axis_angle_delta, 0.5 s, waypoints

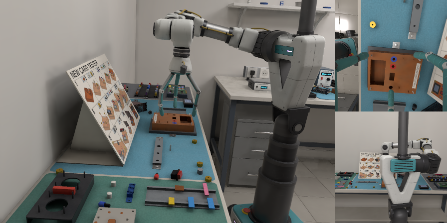R 487 -2 84, 0 0 -100, 80 -60 0, 119, tips 0 -66 200, 57 33 200, -57 33 199. Base. Camera 739 961 398, -21 -93 -31, -98 20 6

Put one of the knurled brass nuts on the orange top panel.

position: -2.6 7.0 -0.7; rotation: 0.00 0.00 1.00 56.4; gripper: 7.7; thumb: 0.0 2.3 0.0; index: -1.9 -1.1 0.0; middle: 2.0 -1.2 0.0
base: 0.0 0.0 0.0
